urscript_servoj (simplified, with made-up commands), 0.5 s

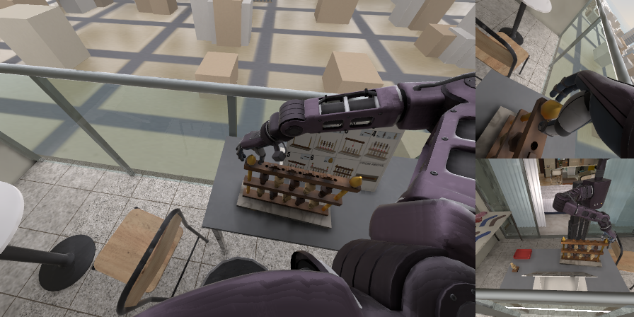R joints 106 61 -122 126 75 -40 18, 413 -141 282, -5 -6 -100, 61 79 -8, 42, tips 13 12 105, 20 67 105, 5 66 105, -8 34 55, -18 33 50. Torso joints 812. Base. Head -15 54. Camera 121 -22 723, 56 -14 -81, -25 -97 0
servoj([1.8475, 1.0614, -2.1322, 2.2041, 1.3168, -0.6909, 0.3078])
rq_move(122)
set_thumb([0.013, 0.012, 0.105])
set_index([0.020, 0.067, 0.105])
set_middle([0.005, 0.066, 0.105])
set_ring([-0.008, 0.034, 0.055])
set_little([-0.018, 0.033, 0.050])
set_torso([0.812])
set_base([0.000, 0.000, 0.0000])
set_head([-0.2548, 0.9489])

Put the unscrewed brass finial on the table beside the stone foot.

servoj([1.8485, 1.0613, -2.1321, 2.2046, 1.3172, -0.6908, 0.3079])
rq_move(182)
set_thumb([0.013, 0.026, 0.103])
set_index([0.020, 0.057, 0.105])
set_middle([0.005, 0.057, 0.104])
set_base([0.000, 0.000, 0.0004])
